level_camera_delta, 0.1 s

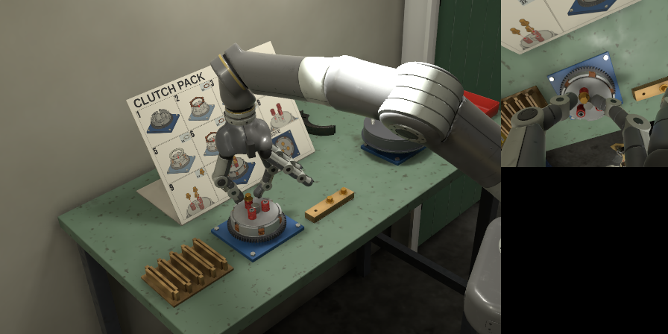R -63 800 1126, 0 100 -1, 96 0 28, 21, tips 0 -23 176, 30 122 159, 0 21 178, -30 124 157. Base. Camera 897, -4 55 84, 100 7 0

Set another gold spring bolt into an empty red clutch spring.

R502484501500496501501t500499500i500502498m500500500r500499501 B500500500
